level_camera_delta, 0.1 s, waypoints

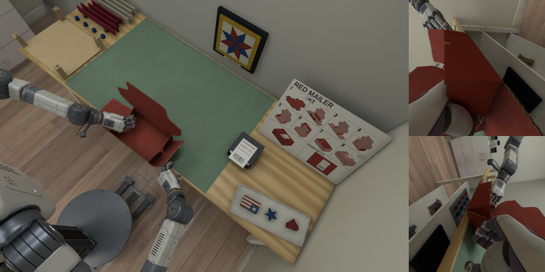R -81 991 245, 28 74 61, -83 -14 54, 37, tips 15 21 124, 21 73 125, 4 73 125, -13 74 121, -28 76 109. L -299 1018 499, 45 68 58, -80 1 60, 0, tips 18 -46 120, 20 -58 125, 4 -56 124, -12 -54 121, -27 -57 109. Base. Camera 1837, 5 92 39, 100 -5 0

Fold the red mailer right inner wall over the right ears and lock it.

R493477520503502502501t500500500i500500500m500500500r500501500l500501500 L498516506502499499500t501480490i500515493m500505497r500503499l499500501 B499500500
